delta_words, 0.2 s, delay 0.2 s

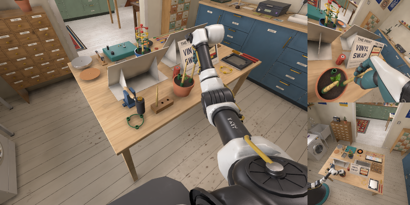R 247 425 712, -2 100 4, 11 -4 99, 2, tips 15 38 124, 24 53 125, 6 57 125, -10 42 58, -21 40 53. Base. Head -27 47. Camera 671, 1 74 67, 100 -1 0

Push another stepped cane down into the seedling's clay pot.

R right 1 down 20 away 1 tipnear 1 close 2t500505499i499500500m500495498r500500500l500500500 B500500500
